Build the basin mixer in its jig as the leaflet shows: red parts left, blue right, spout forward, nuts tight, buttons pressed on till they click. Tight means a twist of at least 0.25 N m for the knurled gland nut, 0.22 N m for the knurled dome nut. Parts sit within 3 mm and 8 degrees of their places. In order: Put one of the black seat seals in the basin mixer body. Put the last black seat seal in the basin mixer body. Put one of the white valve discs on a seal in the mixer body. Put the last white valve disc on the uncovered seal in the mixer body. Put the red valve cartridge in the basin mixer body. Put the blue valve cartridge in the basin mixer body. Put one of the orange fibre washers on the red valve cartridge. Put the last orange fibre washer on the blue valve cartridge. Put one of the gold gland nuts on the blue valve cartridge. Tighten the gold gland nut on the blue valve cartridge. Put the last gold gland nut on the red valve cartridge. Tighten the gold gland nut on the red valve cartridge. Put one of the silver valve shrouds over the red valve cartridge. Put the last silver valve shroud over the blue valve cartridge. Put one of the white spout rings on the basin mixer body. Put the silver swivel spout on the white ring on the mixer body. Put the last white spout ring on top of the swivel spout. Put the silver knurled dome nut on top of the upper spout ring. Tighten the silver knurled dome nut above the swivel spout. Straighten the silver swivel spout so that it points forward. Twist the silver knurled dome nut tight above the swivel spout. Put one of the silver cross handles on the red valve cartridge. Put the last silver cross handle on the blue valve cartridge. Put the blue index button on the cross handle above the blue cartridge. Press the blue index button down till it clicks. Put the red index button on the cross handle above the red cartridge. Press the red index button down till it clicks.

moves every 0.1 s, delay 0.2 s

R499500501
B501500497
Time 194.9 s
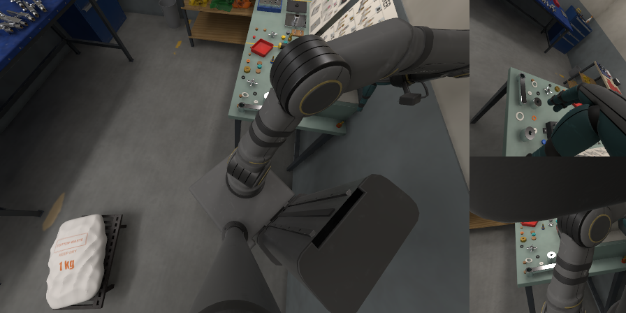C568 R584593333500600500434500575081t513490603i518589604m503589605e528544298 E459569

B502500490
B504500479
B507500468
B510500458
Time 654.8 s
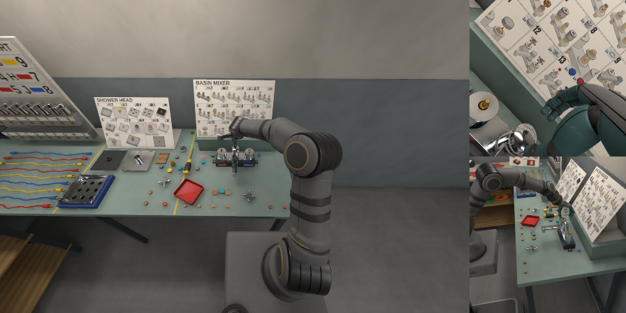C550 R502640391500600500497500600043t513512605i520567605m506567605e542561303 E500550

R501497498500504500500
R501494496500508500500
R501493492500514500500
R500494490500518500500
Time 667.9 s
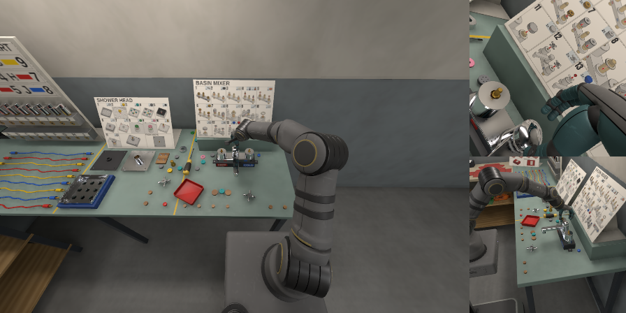C550 R502648391500600500473500596046t512510605i520568605m506568605e546565306 E500550

R501508500
hold
hold
hold
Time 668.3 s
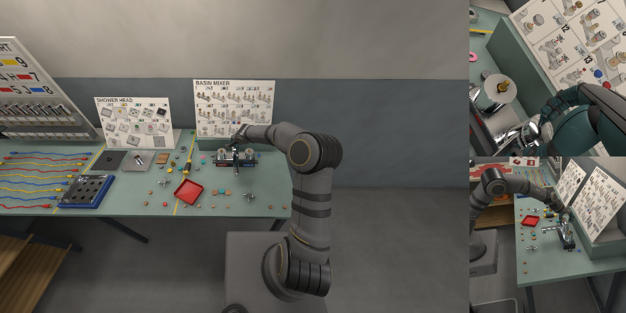C550 R502652391500600500473500596046t512510605i520568605m506568605e545565308 E500550

R500500500500501500500t500504500i500497500m500497500
R500500500500502500500t500506500i500495500m500495500
R500500500500503500500t500506500i500495500m500495500
R501499501500503500500t500505500i500495500m500495500
R501499500500503500500t500505500i500495500m500495500e500501500
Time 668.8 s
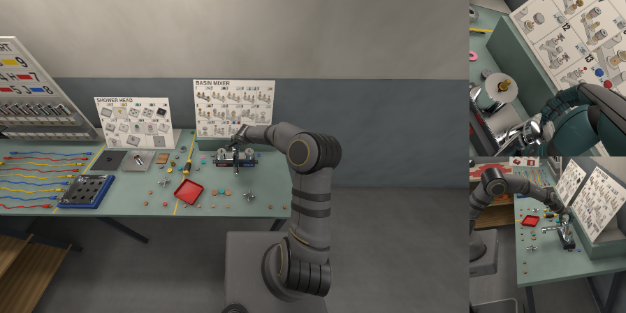C550 R502652391500600500475500597038t512514605i520565605m506565605e544565307 E500550

R501499500500506500500t500500499i500495500m500495500e497500500
R501500500499520500500t501505499i500498500m500498500
R501500500500534500500t501514497i499495499m500495498
R500499500501532500500t502522494i499491497m499491496
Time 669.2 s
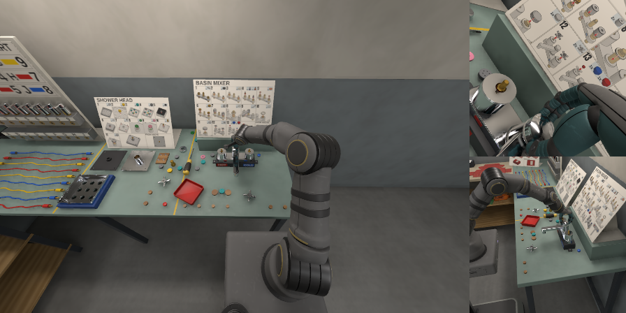C550 R502652391500600500483500599033t512516605i520561606m506561606e543565307 E500550

Rt504524493i499489497m499490496
Ri498488497m499488496
Rt509523494
R501498501500501500500
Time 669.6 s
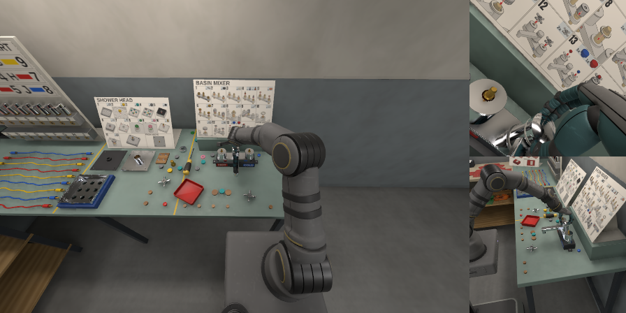C550 R502652391500600500510500599030t508518604i521560605m505561605e535564306 E500550

Rt510523493
hold
hold
R501498500500513500500t511524493
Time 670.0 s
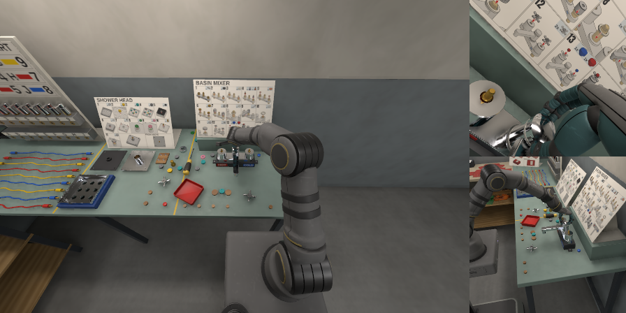C550 R502652391500600500511500599030t508518604i520560605m505561605e535564306 E500550

R501498500500522500500
R501498500500522500500
Rt512524493
hold
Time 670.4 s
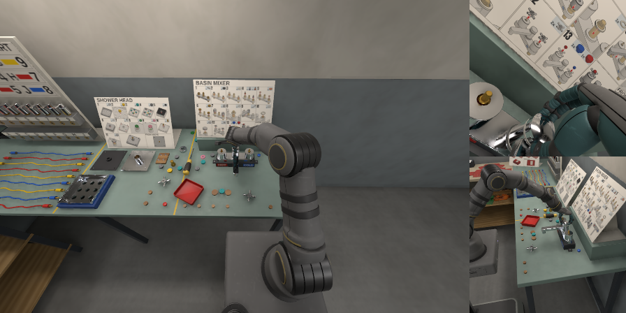C550 R502652391500600500524500597030t510518604i520559605m505561605e532565306 E500550

hold
hold
R502498499500508500500
R503498499500514500500
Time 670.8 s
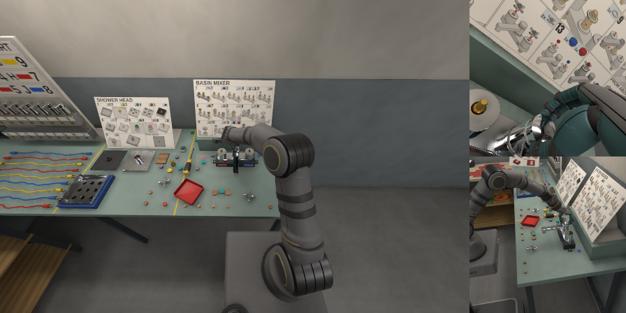C550 R502652391500600500531500595030t509518604i520559605m506561605e531566306 E500550

R503498499500514500500t512524493
hold
hold
hold
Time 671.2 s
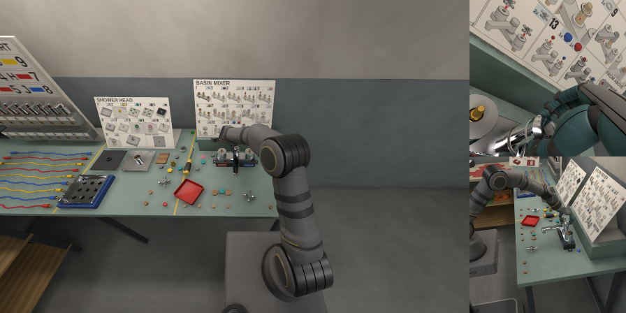C550 R502652391500600500542500591030t513518604i521559605m506562605e529567307 E500550

hold
Rt504512497i499495499m499493498
Rt499500500i500499500m500499500
Rt500499500i500501500m500501500
R502499499t500499500i499502500m500502500
Rt500499500m500503500
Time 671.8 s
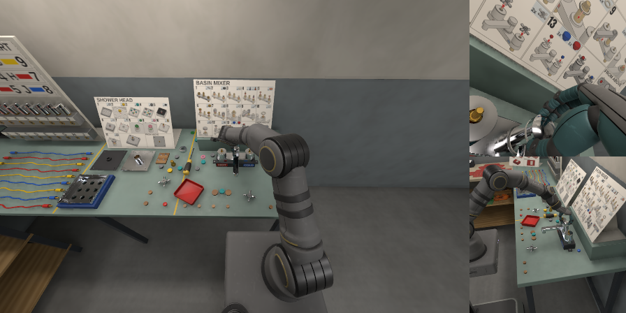C550 R503652391500600500543500590032t513516605i521560605m506562605e529567307 E500550

Rt500498500i500502500m500503500
Rt499495500i500505500m500504500
Rt499496500m500502500
Rt499498500
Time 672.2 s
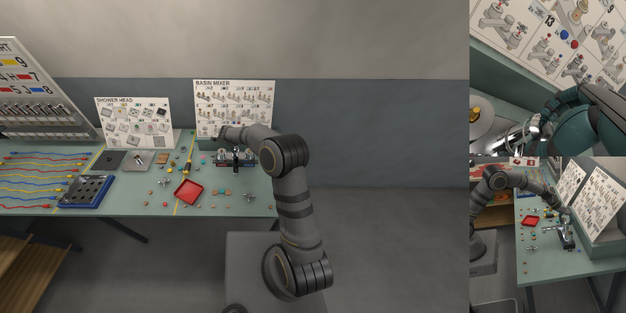C550 R503652391500600500543500590038t514514605i521563605m506565605e529567307 E500550

hold
Rt500501500
hold
R501497500i499500500
R501492500
R501485500
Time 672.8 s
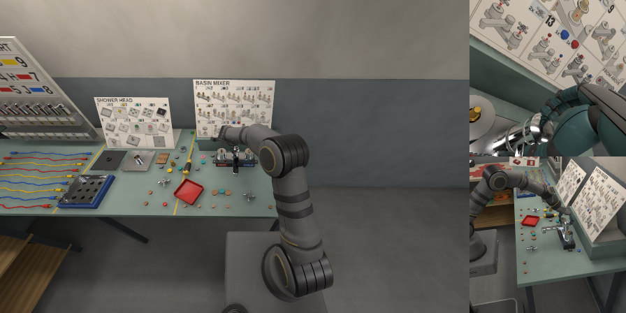C550 R502652391500600500543500590042t513512605i520567605m506567605e529567307 E500550

R501479500
R501475500
R501474500
R501478500
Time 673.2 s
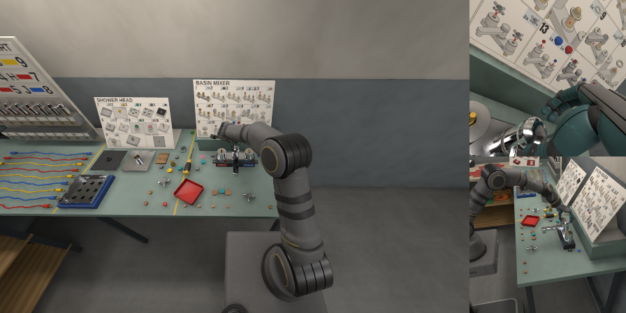C550 R503646391500600500543500590042t513512605i520567605m506567605e530565305 E500550

R501486500
hold
hold
hold
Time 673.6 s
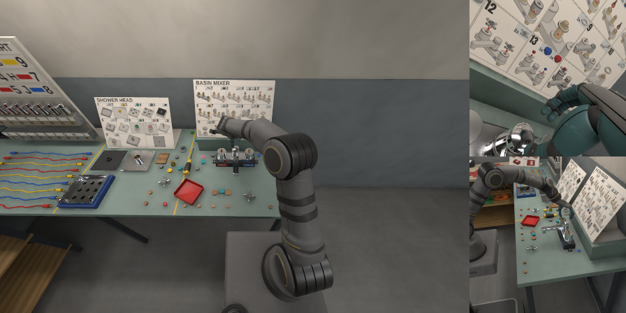C550 R503640391500600500543500590042t513512605i520567605m506567605e531563304 E500550

hold
Rt500498500i500503501m499496498
Rt500491501i498510501m499482489
Rt500483500i496515500m499472474
Rt500481498i495517498m500476467
Rt500486498i495512498m501488473
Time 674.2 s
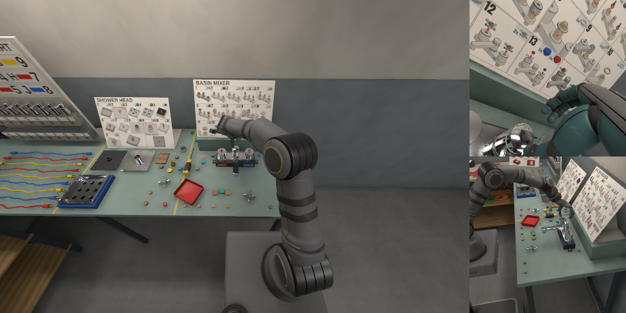C550 R503640391500600500543500590045t513507605i519574606m505554598e531563304 E500550

Rm501498483
Ri498502499m500500492
Rm500500496
hold
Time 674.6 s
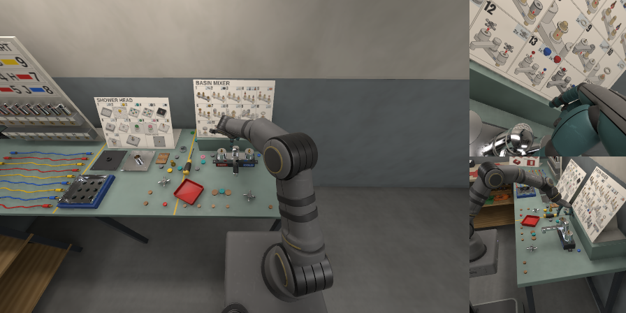C550 R503640391500600500543500590060t513490603i513587604m505537565e531563304 E500550

hold
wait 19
R494498498500497500500t500509501i500495501
R485496495500493500500t500515501i500490501
R472497489500487500500t500515501i500488501
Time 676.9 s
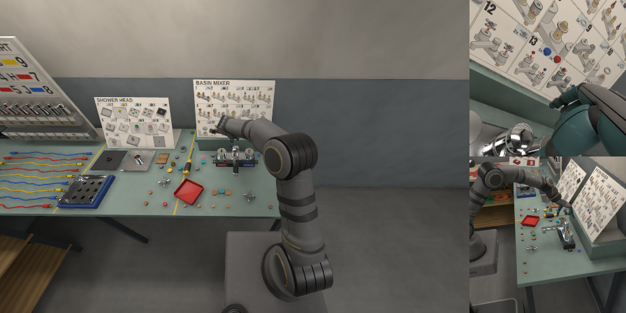C550 R502640391500600500543500590057t513491604i513586605m505537563e530563304 E500550

R461501485500482500500t500513500i500492499
R453505482500478500500t500512500i500492499
R449507481500476500500t500506500i500491500
R448509480500476500500t500505500i500495500
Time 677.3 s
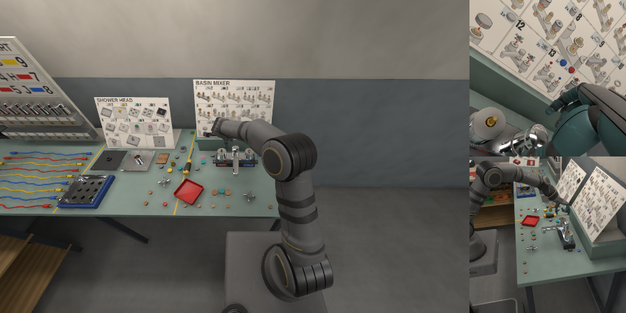C550 R489641386500600500523500597030t513511604i513571605m505537563e529562302 E500550

R447510479500476500500i500495500e493505504
R448511480500476500500i500496500m500500499e492507506
R447512480499476501500t501511498i501487498m500500497
R447512480499476501500t500502500i500497500m500500499
